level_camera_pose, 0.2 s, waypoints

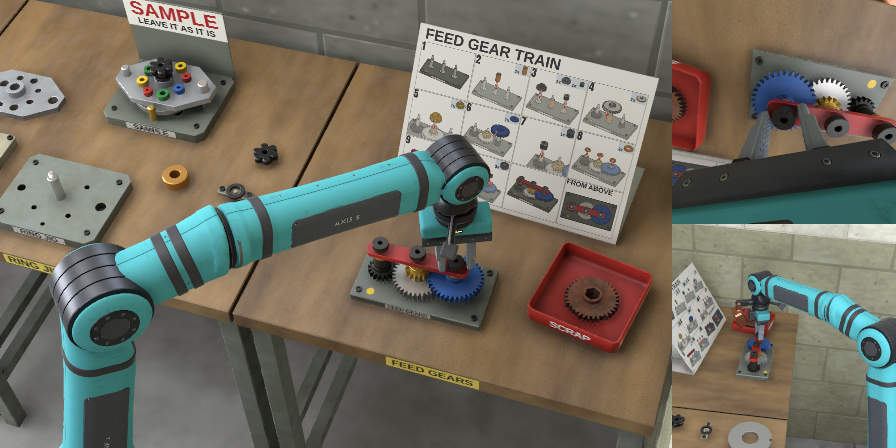R 79 1470 1130, 0 100 0, -100 0 -5, 35. Camera 1565, -6 77 64, 100 8 0
R520868533500600500400500495035

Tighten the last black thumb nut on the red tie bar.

R520867533500600500400500494019
